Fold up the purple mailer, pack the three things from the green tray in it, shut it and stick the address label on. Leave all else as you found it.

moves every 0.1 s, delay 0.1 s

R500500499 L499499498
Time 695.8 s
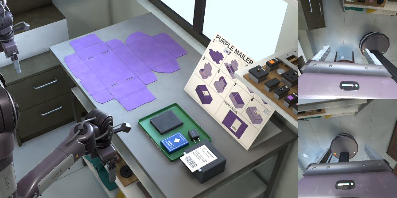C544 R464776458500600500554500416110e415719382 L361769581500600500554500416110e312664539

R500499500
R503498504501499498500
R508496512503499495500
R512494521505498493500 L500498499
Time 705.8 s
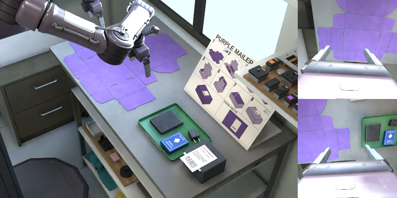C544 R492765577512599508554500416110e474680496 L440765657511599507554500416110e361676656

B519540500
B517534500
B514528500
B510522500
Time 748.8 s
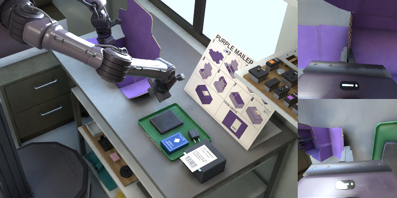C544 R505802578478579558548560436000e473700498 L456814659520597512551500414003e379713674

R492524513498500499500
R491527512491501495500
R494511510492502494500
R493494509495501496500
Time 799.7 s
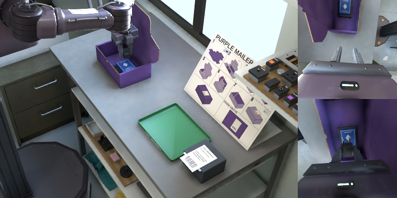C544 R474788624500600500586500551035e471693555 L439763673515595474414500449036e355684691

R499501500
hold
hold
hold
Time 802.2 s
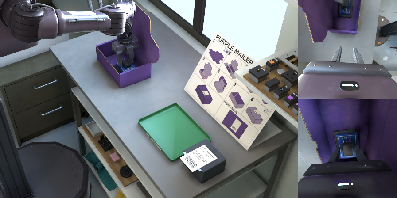C544 R474803625500600500586500551048e467700559 L439763672515595474414500449036e355684691

R502448490
R509449480e515465481
R516454471500500500496e515455476 L501498498501500500500
R520458465 L507493498504500502500
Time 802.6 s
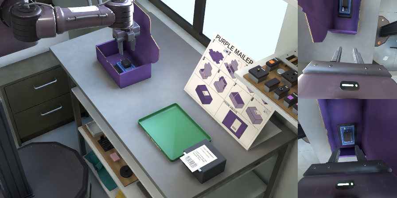C544 R477779620500600500586500551048e474688551 L439763672515595474414500449036e355684691

R521461461499500501490e507453471 L515487498507500504500e529484494
R523462461e503455471 L525483500509500505500e543474489
R526463466500500501487e502472471 L531484504509500505500e549471482
R535473481 L534490508509500505500e553474476
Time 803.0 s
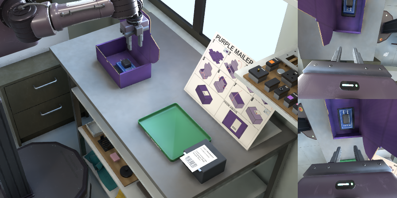C544 R487762604500600500586500551035e478668536 L448758673510598484414500449036e366678689

R544483498 L535495512509500505500e553477470
R540493510 L529499514509500505500e548484468
R531499515 L522500513508500504500e539491470
R519501512 L513500508505500502500e527497478
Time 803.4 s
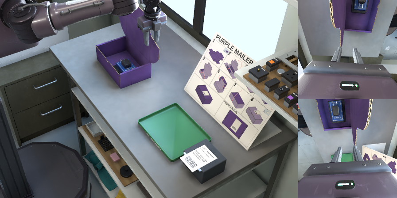C544 R505756604499600500586501552035e477664536 L462756678501600497414499449036e387667677

R510500507 L506499504e516499486
R503499502 L501498500
R499499500500500499500
hold
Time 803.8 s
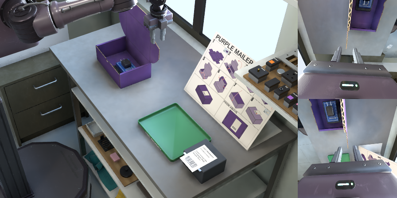C544 R509756607499600500586501552035e476665543 L466756680500600500414500449036e393665672

hold
hold
hold
hold
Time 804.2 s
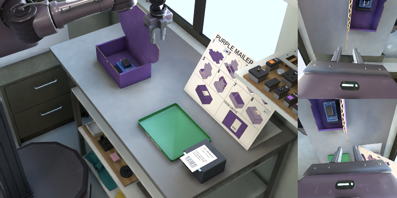C544 R509756607500600500586501552035e476665543 L466756680500600499414500449036e393666672

hold
hold
R498500499
hold
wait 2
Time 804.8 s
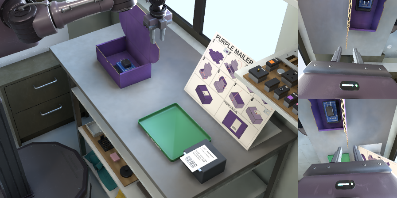C544 R509756607500600500586500552035e476666543 L466756680500600500414500449036e393666672

R498512498 L498512499
R498524498500500500465 L498525499501500500465
R499526499 L499527499
R500520500 L499520500
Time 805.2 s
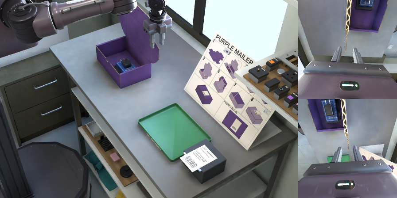C544 R509763607499600500586501552035e476669544 L465763680500600500414500449036e394669672

R499511499 L498510500
hold
hold
L498499499
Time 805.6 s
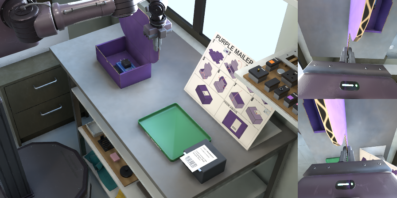C544 R509768607500600500586501552002e476672545 L466767680500600500414500449003e395672672

hold
hold
hold
R496498497500507500500 L495499497500493500500
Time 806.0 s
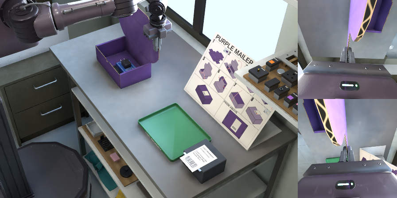C544 R509768607500600500586501552002e476672545 L466768680500600500414500449002e395672672

R492498495500515500500 L492499495500485500500
R488499495500521500500 L490499492500479500500
R486499495500525500500 L489499490500475500500
R484499496500528500500 L489499488500472500500
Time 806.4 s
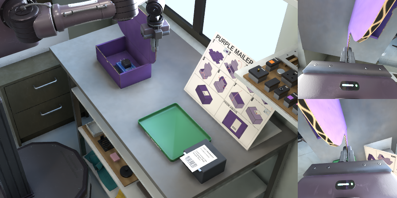C544 R507768606500600500594500534002e477673542 L463767678500600500426500433002e392673674

R484499498500529500500e501500497 L490499487500471500500
R484499500500529501500e499495501 L492499486500471500500e499502502
R484499501500529501500e499500504 L494499486499471500500e501496499
R484499503500529500500e499499505 L495499485499470500500e503496497
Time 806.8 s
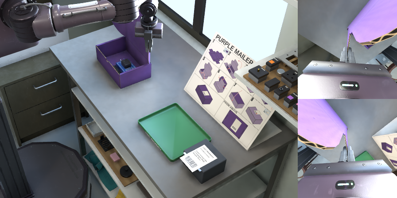C544 R500768605500600500599500485002e478673538 L459767672500600500466501406002e389674677

R484499504500530500500e499500505 L497499484500470500500e505498496
R485499506501530500500e499502503 L498500484500471499500e504504498
R485500507502529499500e499500504 L498500484501471498500e502502499
R484501507503528497500e500501502 L498501483501471496500e498499501
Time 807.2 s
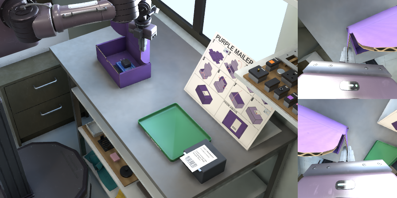C544 R493768607501600500582500443002e478673539 L458768666501600501511501401002e389673677

R484503506505527495500e501506497 L497503483502473493500e495503504
R483506503507523492500e503513490 L495506484504477490500e490512508
R483508500509518489500 L492508485505482487500
R483512497511512486500 L489511487507488484500
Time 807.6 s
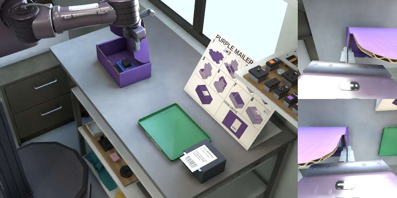C544 R487769610510599506558499418002e479675536 L458769660510599506545501411002e386675679

R484514494512507484500 L488514489508493482500
R485517492512503483500 L487516490510497481500
R487519492512500482500e500521489 L487518492511499481500
R488521493512500482500e499532488 L489520493511500481500e484525506
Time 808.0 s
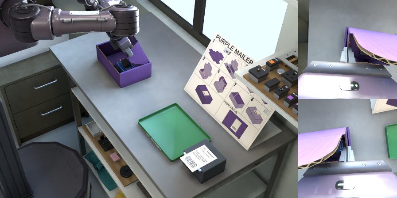C544 R480776608538590523548502412002e480680530 L452777654538590523555498417002e377680684

R489522494512500482500e497536487 L491520493511501481500e482529504
R491520494510499483500e496527490 L492518495511501483500e489521502
R493518494507498485500e498511501 L494516496510501486500
R496511496504498491500e498501506 L496509499506501492500
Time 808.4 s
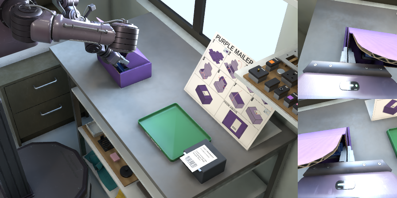C544 R476785605560571536549504413002e479693525 L448786652560571536554497416002e371691686

R499504497501499497500e500498504
hold
hold
R499501500
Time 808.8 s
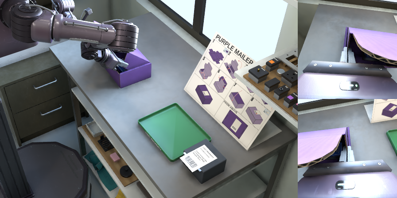C544 R476787604564567538549503413002e478694526 L448787652564567538553498415002e375688685

hold
hold
L500499500
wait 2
R499501499500499500514 L500499500500499500514
hold
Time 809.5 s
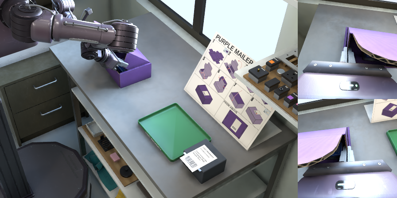C544 R476787604564567538549503413002e478694526 L448787652564567538553498415002e375688685

R499501500 L499500501500500500500
hold
hold
hold
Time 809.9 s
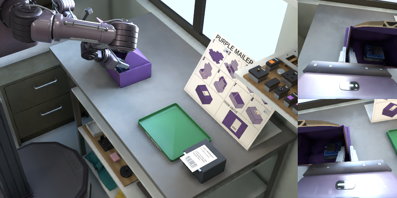C544 R476787604564567538550503413016e478694526 L448787652564567538553498415015e375688685

R499498499 L498499498
R492493496499500502500 L492493495499500501500
R485485492498500503500e496519471 L485485491498500503500
R480479487498500503500 L480479488499500503500
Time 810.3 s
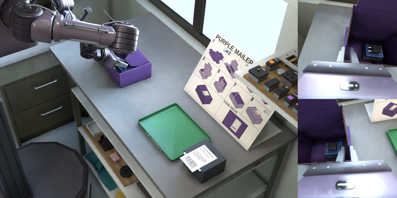C544 R474785604562569538550503413016e478694525 L446785651563568537553497415016e373688685

R479477485499500502500 L478477487499500502500
R491482485497493502500 L484484498499502502500
R506490485495485502500e505459476 L492494512500504502500
R513493486494482502500e502456468 L497499518501506502500e486482505
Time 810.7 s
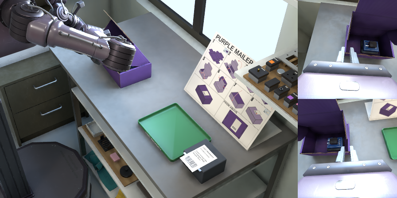C544 R468777597556573539556501417016e476700511 L438777649561571535551498414016e363689689

R515491484493479503505e493466459 L497500521501511503500e477481506
R517484481492473505500e485469450 L495499524502523505500e455482507
R517476482491468505515e481472453 L496498526502533507509e441492505
R514469489490466505500e485474472 L501501527502537508500e453502500
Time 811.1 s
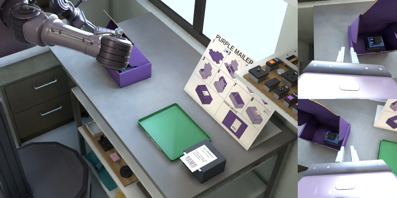C544 R476771590536580548582497444025e474683492 L437777659563575520527503404016e350681692

R513466498489467505509 L510506524503537508540e480508500
R512464504489467505500 L520511517503537508540e512509500
R511463507489466506510 L527513508502537509540e540502500
R510462507488467506500 L528514499502537509540e555496497
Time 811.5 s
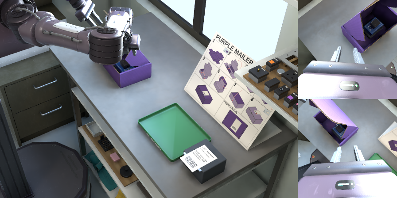C544 R481756589505589546600499493047e470673486 L443781668556582489470507405046e340683692

R502461512490472500520 L522515492502536509540e561495492
R487462526493483488500 L513514487503536509540
R475465538496492478526 L506509486503532507528
R471469546498495474500 L501505489502522505500
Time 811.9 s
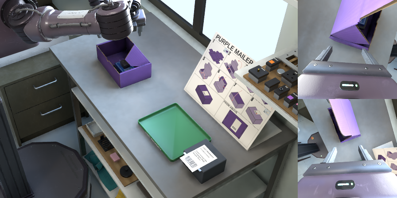C544 R480740598499594533596492527077e474661500 L453788665531589467424502435104e365681689

R472477551499496473500e498468572 L499503494501512503500
R475488555499496474500e489471584
R479496554499496474500e480479587 L499501500500501500500
R484500545499496474500e472488580 L500500500e501505499
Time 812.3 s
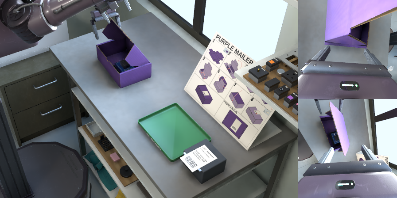C544 R468732621534588532583456534090e472647530 L453789662522591464414500449110e375680685

R488500533500496477500e470493563
R492499520500497485500e476495541
R496499510500498492500e484496523
hold
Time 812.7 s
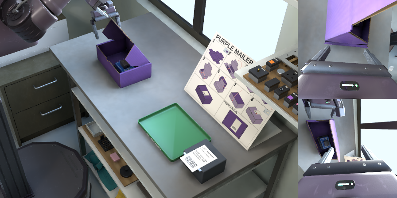C544 R464732635556576534565435538090e460642557 L453789663522590463414500449110e375681686

hold
hold
hold
hold
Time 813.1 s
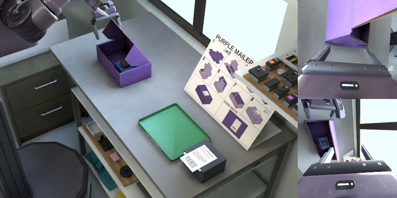C544 R464732635557575534564434538090e459642559 L453789663522591464414500449110e375681686

hold
hold
R500499498
R501499498 L500499497
hold
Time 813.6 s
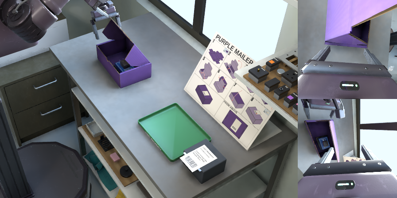C544 R464732635557575534564434539090e459642559 L453789663522591464414500449110e375681686

hold
hold
R504502500500501499500 L503505496500501500500
R508505502500502499500 L507511493
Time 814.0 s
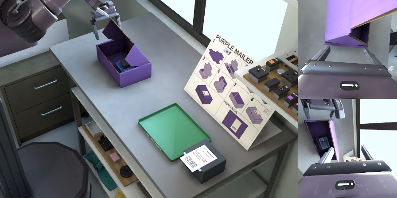C544 R464732635557575534564434538090e459642559 L453789662522591464414500449110e375681686

R508507503 L506511494500501500500
R505508502 L503508498
R502506500 L499506499
R500504499 L498505499
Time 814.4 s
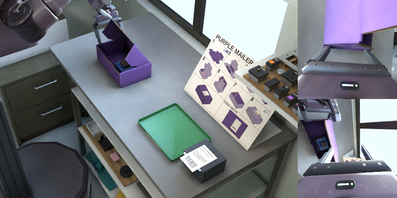C544 R468736637558575533564433538090e459644561 L456794661521590463413500450109e378685684

R498505498 L498506499
R497509497 L498508499
R495513496
R494517495
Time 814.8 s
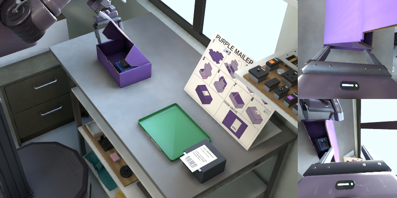C544 R466738636558575533564433538089e459645562 L456794661522590463413500450110e379685683

R495522496
R494525495e498512511
R488531492501500499500e495515516
R484538489e494521520
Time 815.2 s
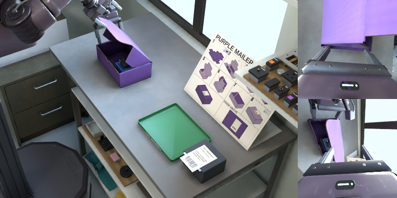C544 R461746633557576533565434538090e459649565 L456794661522590462413500450110e379686683

R488540492e494524520
R494535496e494522517
R499521498
hold
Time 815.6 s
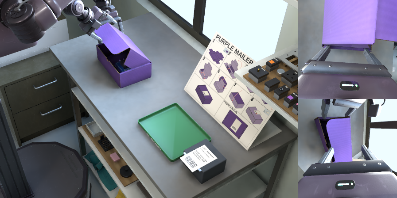C544 R456762630557575533565434538090e457658572 L456794661522590462413500450110e379686683

R501501499
hold
R502503499500500500500
R504517501498500503500
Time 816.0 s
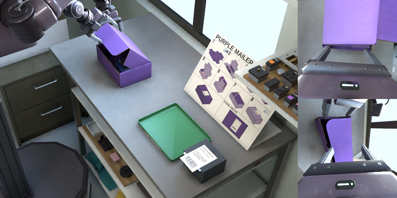C544 R456763630557575533565434538090e457659573 L456794661522590462413500450110e379686683

R507532503496500507500
R510537505493500512500
R512534506490500517500e513517490
R513530506489499519500e511514490
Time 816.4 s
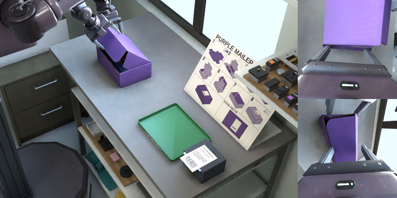C544 R459776632546585526574447543090e460666572 L456794661522590462413500450110e379686683

R512526506490499519500e510521492
R508520504493500513500e506522496
R505514502496500508500e503517498
R502511500496500507500e501514500
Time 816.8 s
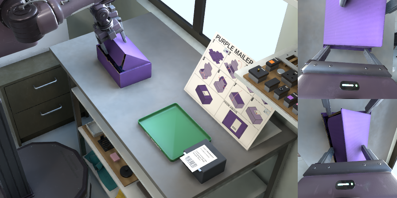C544 R463786634524596514583472549091e464673568 L456794661522590462413500450109e378685684

R501511500495500508509
R498508498494500510500
R494504495494500511519
R482498488495500509500
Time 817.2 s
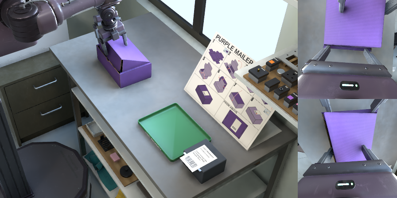C544 R463789635512599507585486550092e464678569 L456794661522590462413500450109e379685683

R469494481496500507500
R460491476e505492493 Le504505498
R458492475
R469504482498500503500
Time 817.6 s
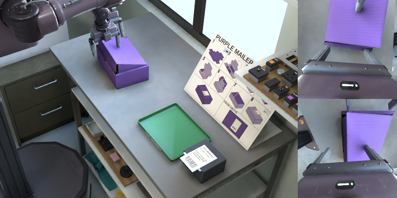C544 R452787628505600503586494550110e466676566 L456794661521590461413499450110e379685683

R485517491497500505500
R493521496497499505500
R498518498
R499513499
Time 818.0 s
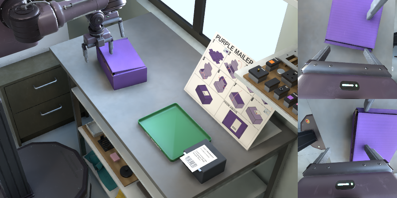C544 R444792623500600500586500551110e466680566 L456795661520590461413498450110e379686683

R500508499
R500504499
R500503499
hold
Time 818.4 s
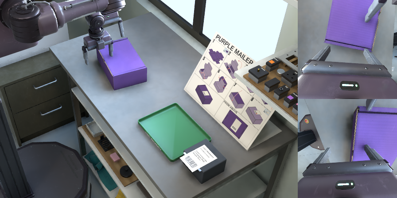C544 R444795623501600500586499551110e466682567 L456794661521590462413499450109e379686683

hold
R501487499499507501500 L497501498
R505474496500512500500e507486491 L498494497
R520474475504508494500 L499485497
R535481450507501487500e525475453 L502476496
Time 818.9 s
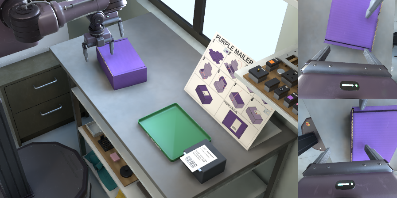C544 R445790623501600500591499542110e467679565 L455794660520590462413498450110e379685683

R543488438509498484500e524476443 L502474495
R545493438509498484490e521491435 L503475496501500500488
R546497441509498484500e516501428 L503477498502500501500
R545501444508497484473e508501428 L504479500502501501460
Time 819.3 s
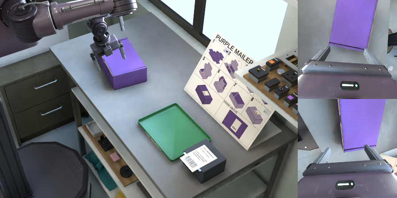C544 R463784599523596513587474541110e478671540 L457783659521591464413500450110e376679685

R540502450507498485500e500499434 L505483499503502502460
R534501457507499487500e494498440 L507486497505502502464
R530501461506498489465e487506434 L507490495505502502460
R527501463506498490500e477522422 L508493493505502502462
